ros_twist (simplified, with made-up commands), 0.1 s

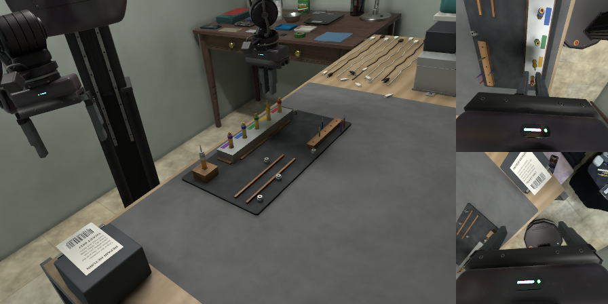R 460 -53 221, 16 7 -99, -16 -98 -10, 110. L 262 446 132, 0 0 -100, -85 -52 0, 13. Base. Camera 1133 91 539, -82 20 -54, 31 94 -13

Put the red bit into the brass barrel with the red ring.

right_twist: {linear: {x: 0.000, y: 0.000, z: 0.000}, angular: {x: 0.00, y: 0.00, z: 0.00}}
right_gripper: {position: 0.110}
left_twist: {linear: {x: 0.089, y: 0.156, z: -0.028}, angular: {x: 0.02, y: -0.01, z: 0.15}}
left_gripper: {position: 0.016}
cmd_vel: {linear: {x: 0.000, y: 0.000}, angular: {z: 0.00}}
